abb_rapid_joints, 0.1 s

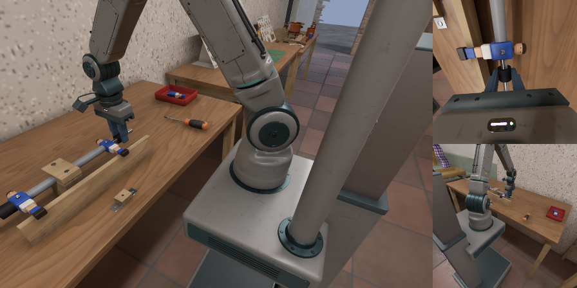R joints -26 27 -20 117 14 38 88, 497 73 72, 0 0 -100, 100 -2 0, 27. Torso joints 493. Base. Camera -29 470 490, 35 -73 -59, -89 -45 3
MoveAbsJ [-25.8,26.9,-19.6,116.8,13.7,38.3,88.3], vmax, fine, tool0;
g_MoveTo 26.5;
Set_torso [492.9];
Set_base [0.0,0.0,0.0];

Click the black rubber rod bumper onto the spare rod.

MoveAbsJ [-27.4,27.1,-19.4,116.4,13.8,38.4,90.0], vmax, fine, tool0;
g_MoveTo 19.9;
